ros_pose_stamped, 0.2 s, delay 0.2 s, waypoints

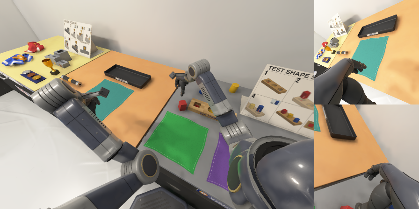R 599 -313 114, 0 0 -100, 99 -10 0, 67, tips 15 6 124, 24 88 125, 7 88 125, -10 40 66, -22 39 60. L 499 138 176, 0 0 -100, -100 0 0, 96, tips 15 12 123, 21 -106 124, 4 -106 125, -13 -107 122, -28 -104 102. Base. Camera 110 -24 588, 64 -19 -74, -29 -96 0
right_pose: {position: {x: 0.5991, y: -0.3133, z: 0.1136}, orientation: {x: -0.742, y: -0.670, z: 0.000, w: 0.000}}
right_gripper: {position: 0.0666}
right_thumb: {thumb_x: 0.0153, thumb_y: 0.0062, thumb_z: 0.1242}
right_index: {index_x: 0.0238, index_y: 0.0877, index_z: 0.1254}
right_middle: {middle_x: 0.0066, middle_y: 0.0879, middle_z: 0.1254}
right_ring: {ring_x: -0.0099, ring_y: 0.0398, ring_z: 0.0657}
right_little: {little_x: -0.0216, little_y: 0.0393, little_z: 0.0598}
left_pose: {position: {x: 0.4993, y: 0.1380, z: 0.1762}, orientation: {x: 0.707, y: -0.707, z: -0.002, w: 0.000}}
left_gripper: {position: 0.0960}
left_thumb: {thumb_x: 0.0151, thumb_y: 0.0120, thumb_z: 0.1231}
left_index: {index_x: 0.0211, index_y: -0.1057, index_z: 0.1242}
left_middle: {middle_x: 0.0040, middle_y: -0.1062, middle_z: 0.1253}
left_ring: {ring_x: -0.0125, ring_y: -0.1069, ring_z: 0.1215}
left_little: {little_x: -0.0281, little_y: -0.1044, little_z: 0.1022}
base: {forward: 0.0000, left: 0.0000, turn_left: 0.000}

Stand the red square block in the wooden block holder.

right_pose: {position: {x: 0.5675, y: -0.3143, z: 0.1136}, orientation: {x: -0.742, y: -0.670, z: 0.001, w: 0.000}}
right_thumb: {thumb_x: 0.0152, thumb_y: 0.0061, thumb_z: 0.1242}
right_index: {index_x: 0.0238, index_y: 0.0874, index_z: 0.1254}
right_middle: {middle_x: 0.0068, middle_y: 0.0882, middle_z: 0.1253}
right_ring: {ring_x: -0.0095, ring_y: 0.0397, ring_z: 0.0656}
right_little: {little_x: -0.0215, little_y: 0.0393, little_z: 0.0598}
left_pose: {position: {x: 0.4989, y: 0.1377, z: 0.1766}, orientation: {x: 0.707, y: -0.707, z: -0.001, w: 0.000}}
base: {forward: -0.0001, left: 0.0002, turn_left: 0.000}
